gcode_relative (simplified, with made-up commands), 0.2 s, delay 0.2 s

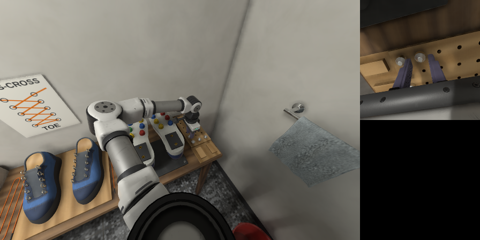R 724 -48 35, 0 0 -100, 90 45 0, 33. Base. Camera 251 2 640, 70 1 -72, 2 -100 0

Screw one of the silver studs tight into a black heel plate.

G91 G1 X0.0 Y0.3 Z-12.5
